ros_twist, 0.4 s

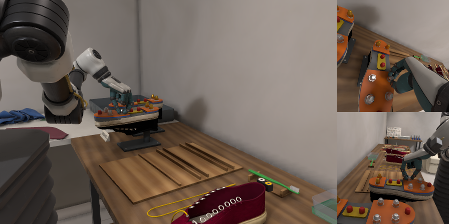R 577 -279 168, 0 0 -100, -8 -100 0, 5, tips 6 38 122, 24 58 124, 6 58 124, -10 43 56, -22 42 51. Base. Camera -496 -360 418, 97 -9 -24, -10 -100 -1

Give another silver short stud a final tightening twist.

twist: {linear: {x: 0.000, y: 0.000, z: 0.000}, angular: {x: 0.00, y: 0.00, z: 0.00}}
gripper: {position: 0.011}
thumb: {thumb_x: -0.016, thumb_y: -0.071, thumb_z: 0.025}
index: {index_x: 0.008, index_y: 0.042, index_z: 0.013}
middle: {middle_x: 0.003, middle_y: 0.040, middle_z: 0.015}
ring: {ring_x: 0.000, ring_y: -0.006, ring_z: 0.021}
little: {little_x: -0.001, little_y: -0.002, little_z: 0.009}
cmd_vel: {linear: {x: 0.000, y: 0.000}, angular: {z: 0.000}}
